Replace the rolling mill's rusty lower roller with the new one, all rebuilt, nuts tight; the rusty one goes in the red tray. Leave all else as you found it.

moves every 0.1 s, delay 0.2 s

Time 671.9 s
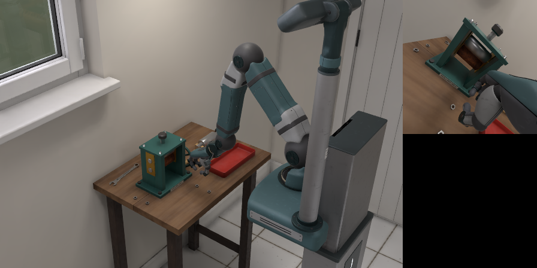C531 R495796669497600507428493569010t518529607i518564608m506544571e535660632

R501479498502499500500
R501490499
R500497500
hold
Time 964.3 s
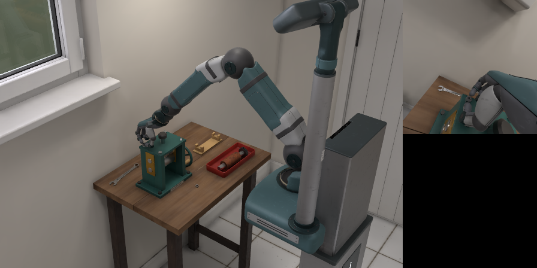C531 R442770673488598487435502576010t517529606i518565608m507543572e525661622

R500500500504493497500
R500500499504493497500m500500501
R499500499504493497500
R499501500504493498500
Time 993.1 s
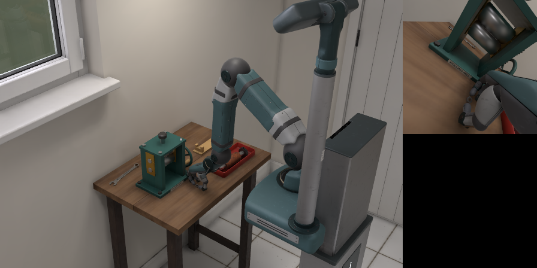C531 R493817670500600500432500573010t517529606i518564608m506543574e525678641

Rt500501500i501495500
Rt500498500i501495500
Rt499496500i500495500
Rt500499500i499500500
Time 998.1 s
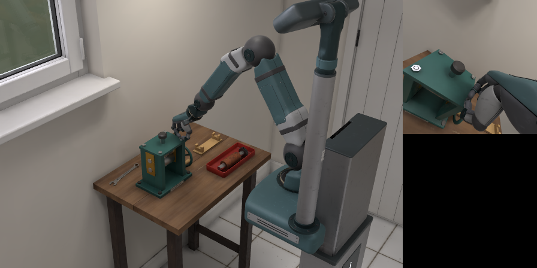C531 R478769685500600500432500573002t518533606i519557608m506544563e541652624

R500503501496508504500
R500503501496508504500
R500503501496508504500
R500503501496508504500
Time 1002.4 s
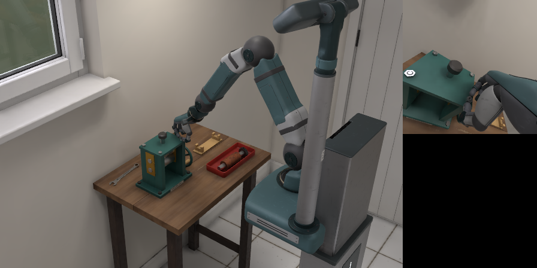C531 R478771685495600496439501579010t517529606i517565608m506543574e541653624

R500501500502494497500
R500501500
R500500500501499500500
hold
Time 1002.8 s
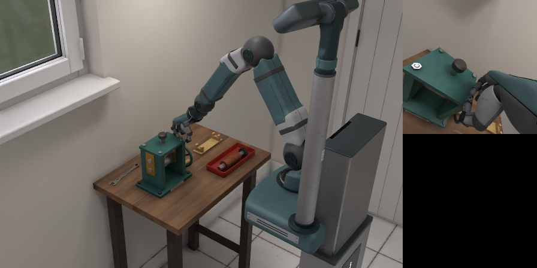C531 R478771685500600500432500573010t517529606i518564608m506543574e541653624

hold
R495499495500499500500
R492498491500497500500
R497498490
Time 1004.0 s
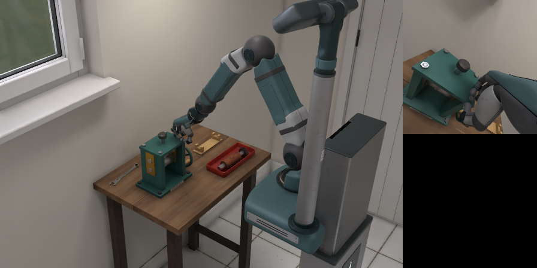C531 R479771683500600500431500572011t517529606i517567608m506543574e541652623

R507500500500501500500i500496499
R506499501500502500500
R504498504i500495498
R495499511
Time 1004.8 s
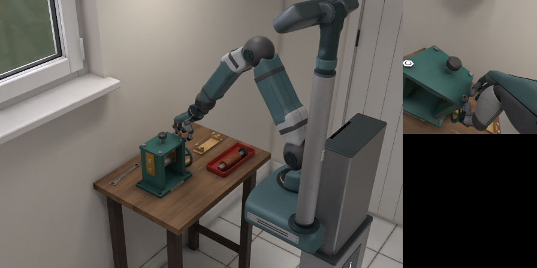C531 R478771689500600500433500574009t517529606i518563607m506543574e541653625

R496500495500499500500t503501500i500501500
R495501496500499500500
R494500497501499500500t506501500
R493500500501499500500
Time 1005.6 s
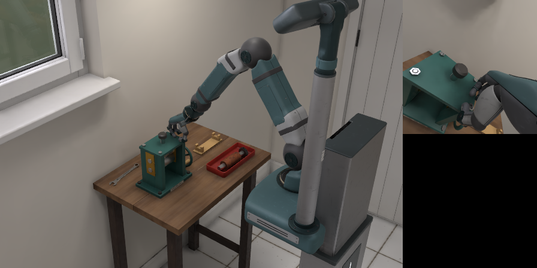C531 R474771686500600500430500572011t521528607i518564608m506543574e539654625

R515499484t498502499
R514500489t498500500
R509502498500501500500t498499501
R505502504
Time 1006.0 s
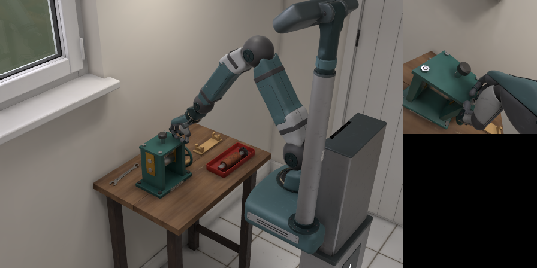C531 R478771682500600500430500571008t519531605i518564608m506543574e540652623

R504501505499501500500
R505501504499502500500
R506501503
R507500502500501500500
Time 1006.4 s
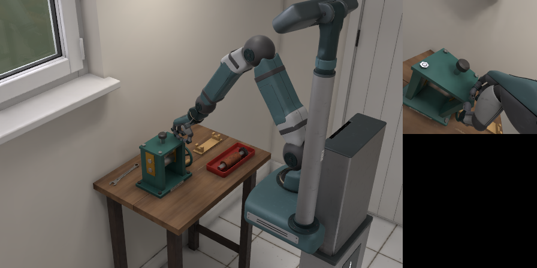C531 R479771683500600500431500572010t518530606i518566608m506543574e541652623

R507500500500501500500i500496499
R507500501500501500500
R504499504500501500500i500495499
R495498511i500496499
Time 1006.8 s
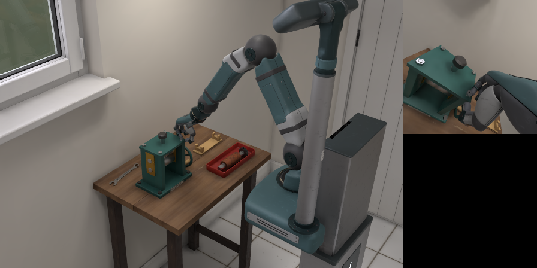C531 R481771684500600500433500574011t518530606i517567608m506543574e542651623

R486499516i500497499
R486501511i500501500
R491502502500499500500
R495501497
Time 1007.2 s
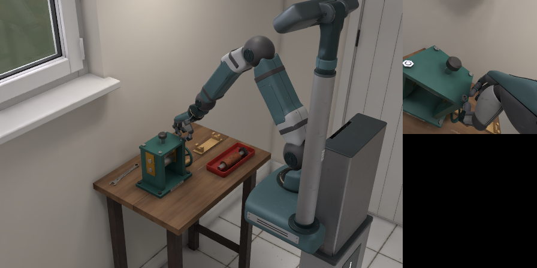C531 R478771689500600500433500574009t518529606i518563607m506543574e541653625

R496501495500499500500
R495501496500499500500t504500500
R494500497500499500500
R492500499500499500500t507501499
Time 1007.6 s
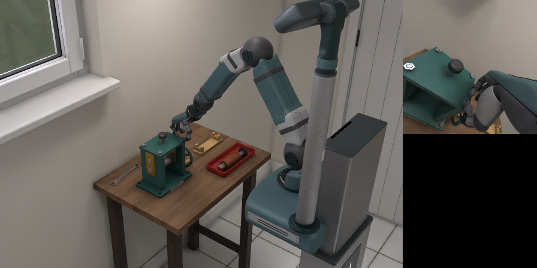C531 R477771687500600500432500573010t513529607i518564608m506543574e540654626

R491500501501499500500
R493500502500499500500
R498499498500499500500t500503498
R507498489
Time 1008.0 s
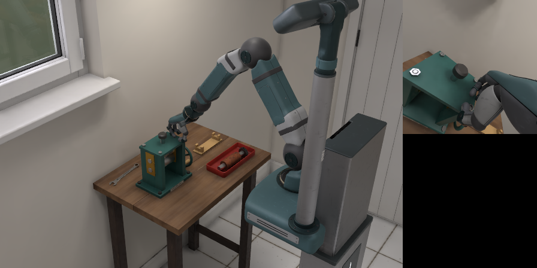C531 R474771686500600500430500572011t521528607i518564608m506543574e539654625

R515499484t499502499
R514500490t498500500
R509502498500501500500t498499501
R505502504t498499501
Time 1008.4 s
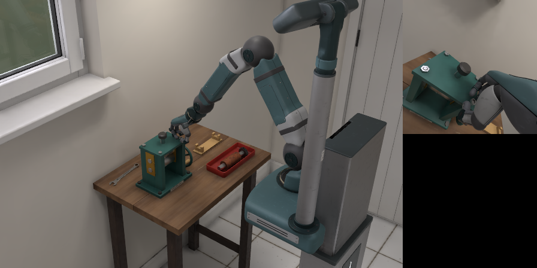C531 R477771682500600500430499572008t520530605i518564608m506543574e540652623

R505501505499501500500
R505501505499502500500
R506501503
R507500501500501500500i500497499
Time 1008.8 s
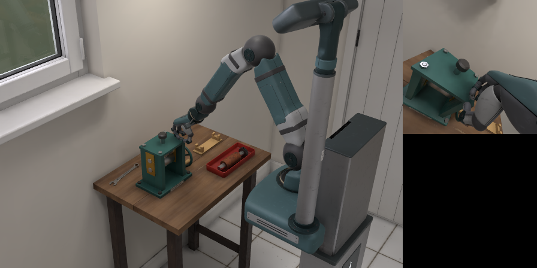C531 R479771683500600500431500573010t518530606i518567608m506543574e541652623

R507500500
R506500502500501500500i500496499
R504499504i501495498
R495499511500501500500
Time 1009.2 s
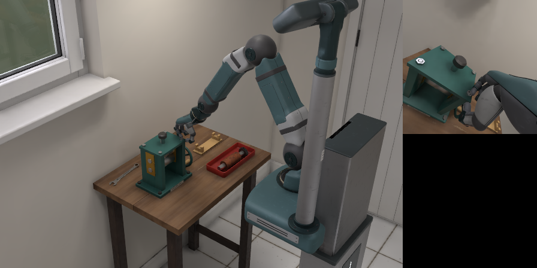C531 R481771684500600500432500574011t518529606i517567608m506543574e542651623

R486499516i500497499
R485501511500499500500i499500500
R491502502i500502501
R495500497500499500500
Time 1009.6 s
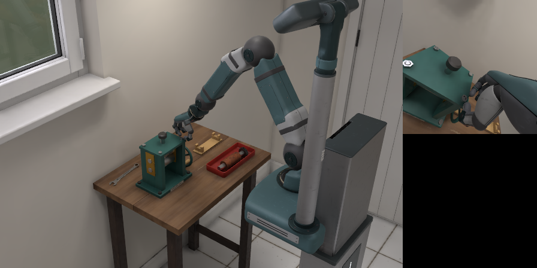C531 R478771689500600500433500574009t517529607i518563607m506543574e541653625

R496500495500499500500
R495501495500499500500t504501499
R494500497500499500500t506501499
R492500499
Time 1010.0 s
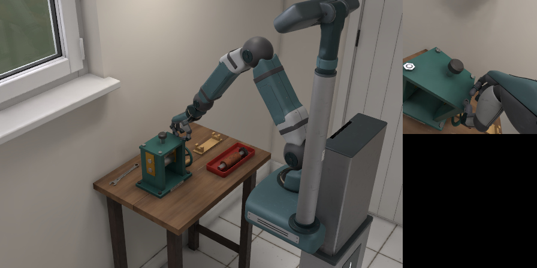C531 R477771687500600500432500573010t513529607i518564608m506543574e540654625

R492500502500499500500t506503498
R494499502500499500500
R497498498500499500500
R502498493t499503498
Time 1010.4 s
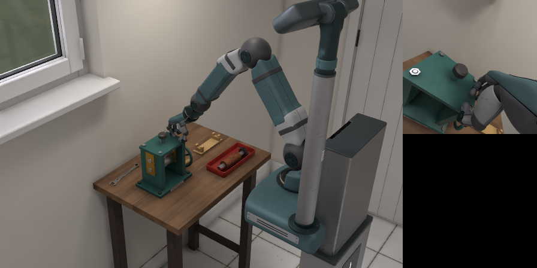C531 R474771686500600500431500572011t521528607i518565608m506543574e539654625

R508500491t498502499
R511501497500501500500t497500500
R510501504500502500500t497498501
R506501505
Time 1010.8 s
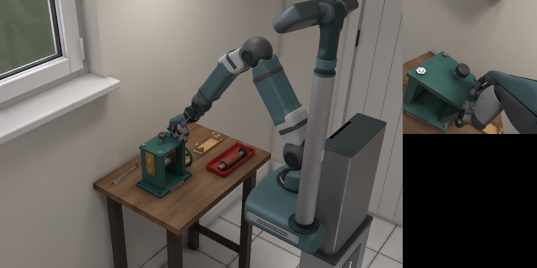C531 R476771684500600500430500572008t520531605i518565608m506543574e539653624

hold
hold
hold
R495499496500499500500
R492498492500498500500
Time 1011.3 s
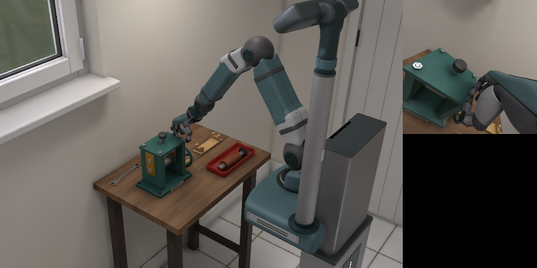C531 R478771685500600500431500573010t517529606i518565608m506543574e541653624

R498498491
R506500492
R508501496
R507502501500501500500
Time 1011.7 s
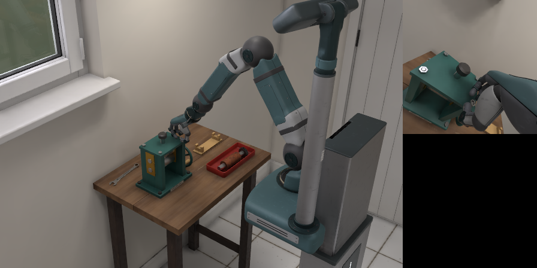C531 R476770683500600500430500572010t517529606i518565608m506543574e540652623

R505502504
R505501505500502500500i499499500
R506501505
R506500504i499497499
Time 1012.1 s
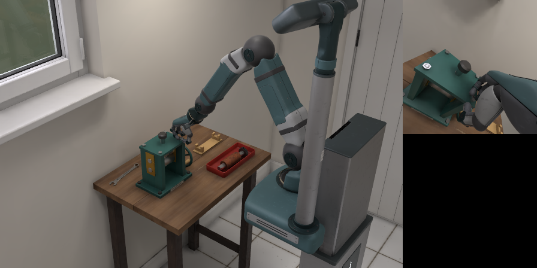C531 R478771682500600500430500572011t517529606i518566608m506543574e541651623

R507500502500501500500
R507500500
R507499501499502500500i500495498
R504499504
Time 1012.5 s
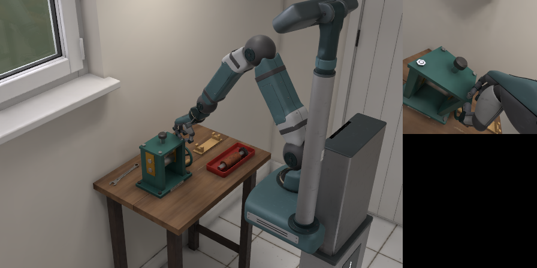C531 R480771684500600501432499573011t517529606i517567609m506543574e542651623

R495499511
R486500516i500497499
R486501511500499500500i500501500
R491502502
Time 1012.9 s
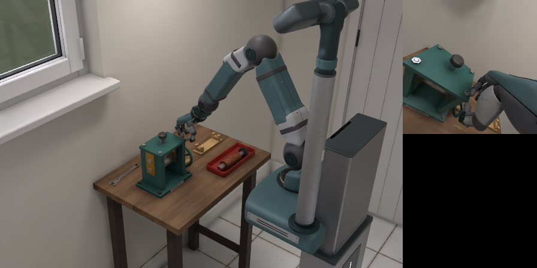C531 R481771686500600500433500574009t517529606i518563607m506543574e542652624

R495500497501499501500
R496500495501499500500t503501500i500501501
R495500495500499500500t505501500
R494500495500499500500t507501500
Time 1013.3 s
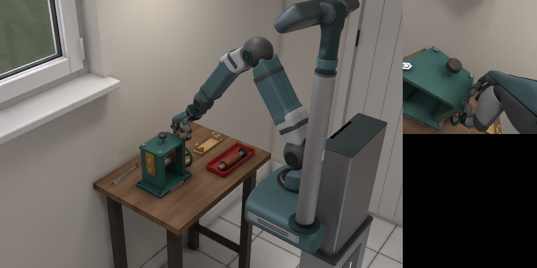C531 R477771689500600500432500574010t514529606i518564607m506543574e540654626

R493501496500499500500
R492501497500499500500
R491500496500499500500t513501499
R492500494500499500500t516502499
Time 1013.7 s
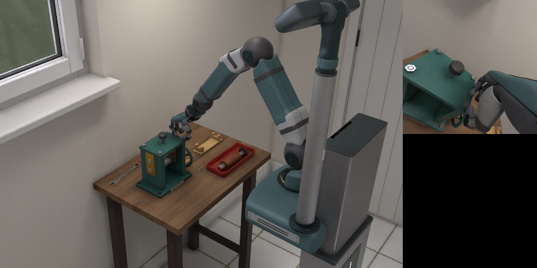C531 R476771687500600500431500573010t508529607i518564608m506543574e539654625

R501501488t519503498
R510501484t520505496
R515502492t506502498
R514501501500501500500t497499500
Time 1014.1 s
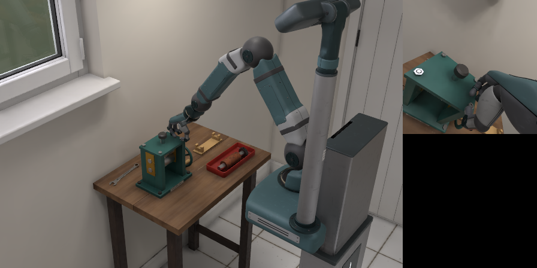C531 R474770684500600500430500571011t517528607i518564608m506543574e539653623

R508501506500502500500t495498501
R505501507t495499501i499500500
R507501508500502500500
R509501506499502500500
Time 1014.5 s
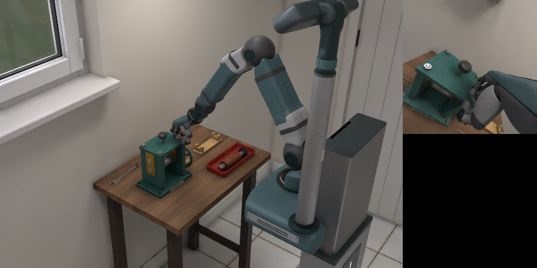C531 R478771682500600501430499572009t520530606i519564607m506543574e541651622

R507500501
R505500499500501500500i500497499
R505499501
R504498504500501500500
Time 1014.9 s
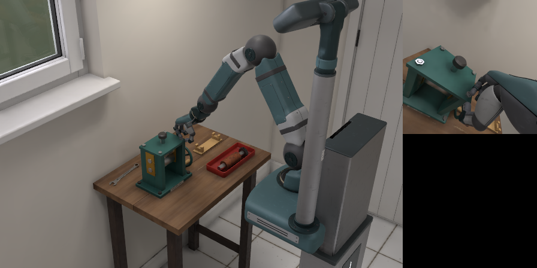C531 R481771684500600500432500574010t518530606i517567608m506543574e542651623

R494499510i500497499
R485500516i500499500
R486501511500499500500
R491501502i500501500
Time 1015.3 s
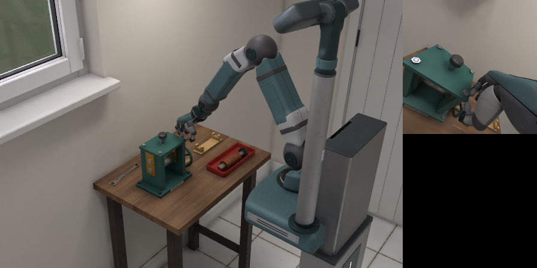C531 R481770686500600500433500574009t518529606i518564608m506543574e542652624

R495500496t501500500
R496501495500499500500t503500500
R495501495t505500500
R494501495500499500500t507500500
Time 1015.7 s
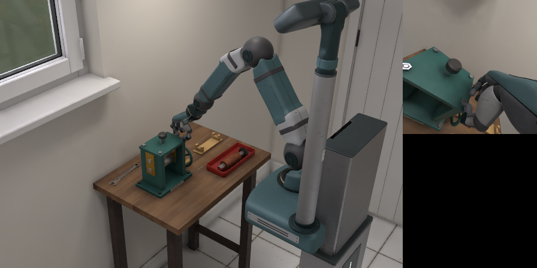C531 R477771689500600500432500574010t513529606i518564608m506543574e540654626

R493501496500499500500
R492501497500499500500t513500500
R491501496500498500500t516500499
R493501494t518501499
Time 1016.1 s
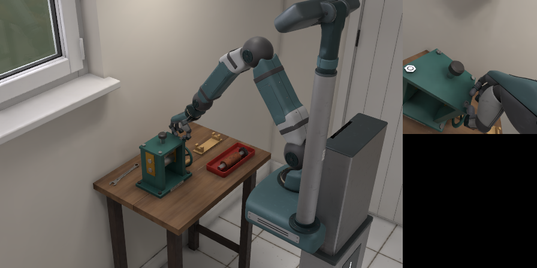C531 R476771687500600500431500573010t507529606i518565608m506543574e539654625

R502501487t521502498
R510501482t525503496
R514502491500501500500t510503497
R514502503500502500500t496500500
